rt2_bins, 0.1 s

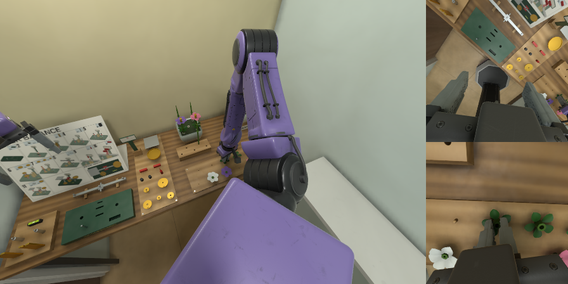R 292 -455 27, 8 -3 -100, -33 -94 0, 13. L 565 38 405, 0 0 -100, 0 -100 0, 94. Base. Head -55 52. Camera 93 -62 730, 35 -50 -79, -82 -57 0

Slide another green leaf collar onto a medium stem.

0 128 128 134 128 128 128 234 128 128 128 128 128 128 0 128 128 128 128 128
